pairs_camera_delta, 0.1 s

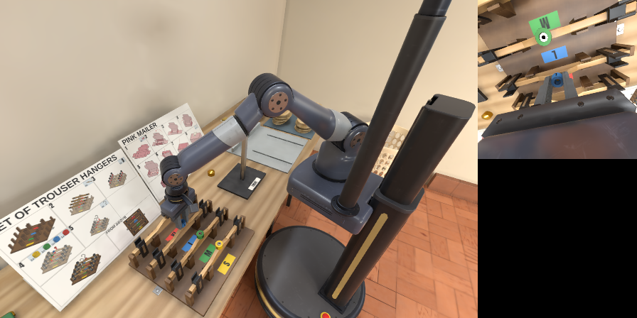R -191 213 803, -3 80 60, -49 51 -71, 23. Base. Camera 776, 4 -80 -60

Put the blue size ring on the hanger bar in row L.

position x=+0 y=+5 z=+4 grip=-23
